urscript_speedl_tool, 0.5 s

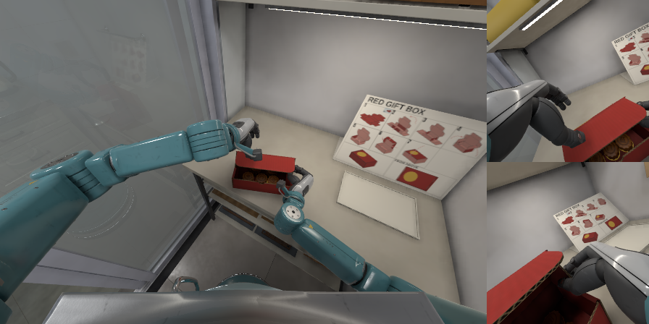R 187 495 374, -20 34 92, 97 -6 23, 0, tips 16 39 124, 22 54 126, 4 53 125. L 31 355 362, 32 92 22, -19 29 -94, 59, tips 15 -10 124, 21 -84 125, 4 -84 125. Base. Head 0 50. Camera 1403, 0 77 64, 100 0 0

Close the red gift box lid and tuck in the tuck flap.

speedl(in_tool([0.000, 0.000, 0.000, 0.00, 0.00, 0.00]), a=5) # right
rq_move(255) # right
set_thumb([0.000, 0.000, 0.000]) # right
set_index([0.000, 0.000, 0.000]) # right
set_middle([0.000, 0.000, 0.000]) # right
speedl(in_tool([0.072, -0.026, 0.047, -0.52, -0.54, 0.85]), a=5) # left
rq_move(95) # left
set_thumb([0.000, 0.000, 0.000]) # left
set_index([0.000, 0.000, 0.000]) # left
set_middle([0.000, 0.000, 0.000]) # left
set_base([0.000, 0.000, 0.000])
set_head([0.00, 0.00])
